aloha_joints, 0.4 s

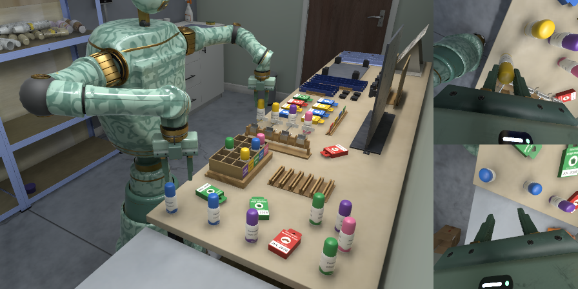R joints 121 72 -119 114 -115 98 -111, 410 -368 187, 0 1 -100, 86 52 0, 51. L joints 91 75 -96 123 112 -97 -2, 380 345 127, 1 0 -100, 98 18 1, 31. Torso joints 354. Base. Camera 858 -1004 697, -41 78 -48, 89 45 -2
[1.590, 1.313, -1.675, 2.141, 1.955, -1.700, -0.035, 0.28, 2.118, 1.262, -2.083, 1.997, -2.005, 1.718, -1.944, 0.46, 0.354, 0.000, 0.000, 0.000]

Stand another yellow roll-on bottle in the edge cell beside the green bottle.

[1.839, 1.250, -1.657, 2.190, 2.266, -1.947, 0.217, 0.23, 2.120, 1.263, -2.083, 1.995, -2.004, 1.720, -1.947, 0.46, 0.353, 0.000, 0.000, 0.000]
